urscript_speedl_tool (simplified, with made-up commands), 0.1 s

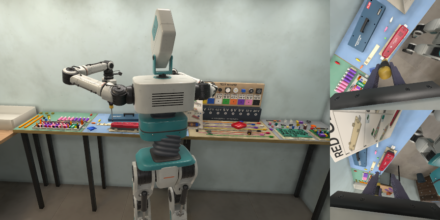R -105 470 1466, -66 73 -16, 24 0 -97, 44. L -382 482 1425, 0 100 0, 67 0 -74, 35. Base. Camera 712, 1 35 94, 100 -2 0

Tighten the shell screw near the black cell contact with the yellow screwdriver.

right: speedl(in_tool([0.000, 0.000, 0.000, 0.00, 0.00, 0.00]), a=5)
right: rq_move(168)
left: speedl(in_tool([0.002, 0.005, 0.001, 0.02, 0.01, -1.58]), a=5)
left: rq_move(252)
set_base([0.000, 0.000, 0.00])
